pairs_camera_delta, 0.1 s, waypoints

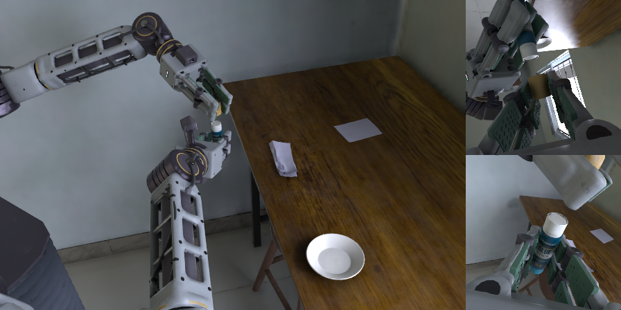R -32 -28 975, 30 -29 91, 95 15 -27, 22. L -32 -105 905, 63 70 -33, 75 -45 48, 23. Camera 719, -6 -77 -63

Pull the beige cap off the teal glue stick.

R: position x=+0 y=+0 z=+0 rotation rx=-0.4 ry=+0.5 rz=+0.0 grip=-22 | L: position x=+0 y=-4 z=-3 rotation rx=+0.3 ry=+0.0 rz=-0.2 grip=-23
